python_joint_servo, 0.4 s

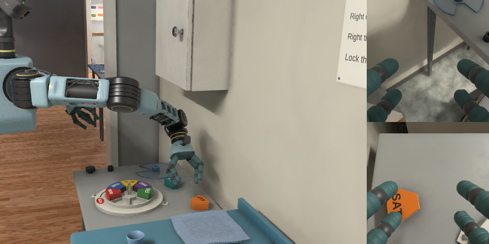R joints 92 37 -121 71 -105 93 49, 523 -408 952, -15 -63 -76, -98 22 2, 58, tips 19 -38 131, 19 37 131, -19 37 131, -19 -37 131. L joints 17 102 -47 127 129 -15 33, 429 267 1002, 52 -57 -64, -74 -67 0, 58, tips 19 37 131, 19 -37 131, -19 -37 131, -19 37 131. Torso joints 771. Base. Camera -174 -1473 1490, 52 82 -26, 85 -53 3
right.servo_j([1.609, 0.648, -2.111, 1.232, -1.840, 1.619, 0.848])
right.gripper.move(0.058)
right.move_thumb(0.019, -0.038, 0.131)
right.move_index(0.019, 0.037, 0.131)
right.move_middle(-0.019, 0.037, 0.131)
right.move_ring(-0.019, -0.037, 0.131)
left.servo_j([0.300, 1.783, -0.819, 2.217, 2.255, -0.269, 0.579])
left.gripper.move(0.058)
left.move_thumb(0.019, 0.037, 0.131)
left.move_index(0.019, -0.037, 0.131)
left.move_middle(-0.019, -0.037, 0.131)
left.move_ring(-0.019, 0.037, 0.131)
torso.move(0.771)
base.move(0.000, 0.000, 0.000)

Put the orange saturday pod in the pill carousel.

right.servo_j([1.546, 0.612, -2.135, 1.070, -1.917, 1.456, 0.655])
right.move_middle(-0.019, 0.036, 0.131)
left.servo_j([0.301, 1.783, -0.821, 2.217, 2.257, -0.269, 0.577])
